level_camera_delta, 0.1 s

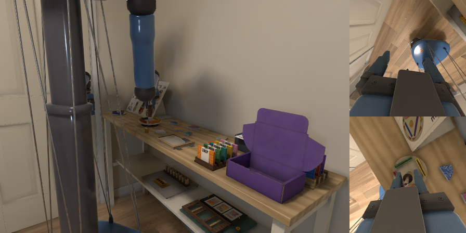R -156 286 1469, -13 90 42, 96 0 29, 34. L -562 331 1449, 0 100 0, 88 0 -48, 94. Base. Camera 1253, 0 23 97, 100 -2 0

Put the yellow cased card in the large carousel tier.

R501485496 L500500500 B500500500
